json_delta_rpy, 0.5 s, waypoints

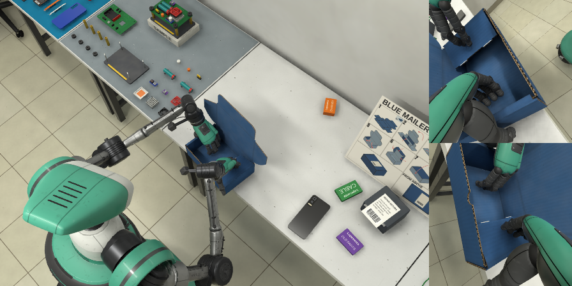R 503 -86 82, 1 -31 -95, 84 52 -16, 96, tips 15 -12 123, 21 106 124, 3 109 125, -13 107 121, -28 104 103. L 567 104 22, 1 15 -99, 7 99 15, 57, tips 15 -10 124, 21 -81 125, 4 -81 125, -13 -78 122, -27 -79 110. Base. Camera 21 -651 1699, 30 38 -87, 69 -72 -7

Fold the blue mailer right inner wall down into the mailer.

{"right": {"position": {"x": 15.4, "y": -15.7, "z": -9.1}, "rotation": {"roll": 9.8, "pitch": 4.8, "yaw": 32.0}, "grip": 0.97, "thumb": {"thumb_x": 0.0, "thumb_y": 3.1, "thumb_z": 1.2}, "index": {"index_x": 0.0, "index_y": -4.2, "index_z": 1.3}, "middle": {"middle_x": 0.9, "middle_y": -11.8, "middle_z": 1.0}, "ring": {"ring_x": 0.0, "ring_y": -4.2, "ring_z": 0.0}, "little": {"little_x": 0.0, "little_y": -2.0, "little_z": 1.0}}, "left": {"position": {"x": 0.0, "y": 2.5, "z": -11.2}, "rotation": {"roll": 1.5, "pitch": 0.0, "yaw": 0.0}, "grip": 0.57, "thumb": {"thumb_x": 0.1, "thumb_y": -1.3, "thumb_z": 0.3}, "index": {"index_x": 0.1, "index_y": -0.6, "index_z": 0.9}, "middle": {"middle_x": 0.0, "middle_y": -0.2, "middle_z": 0.6}, "ring": {"ring_x": 0.0, "ring_y": 0.2, "ring_z": 0.0}, "little": {"little_x": -0.1, "little_y": -0.4, "little_z": 0.0}}, "base": {"forward": 0.1, "left": 0.1, "turn_left": 0.0}}
